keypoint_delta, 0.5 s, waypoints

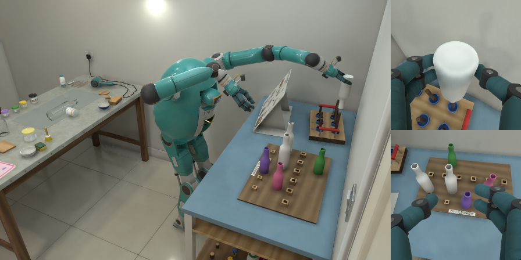R 246 688 1371, 73 64 -21, -27 0 -96, 47, tips 0 -33 145, 12 32 146, -12 31 147. L 787 687 1639, 86 50 4, 4 0 -100, 44, tips 0 30 145, 12 -31 146, -12 -31 147. Base. Camera 1037, -1 51 86, 100 1 0

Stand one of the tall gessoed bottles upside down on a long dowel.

R500500500500500504498500496t500501500i500500500m500500500 L498585498500499514501499485t500476492i500520495m500520495 B500500500
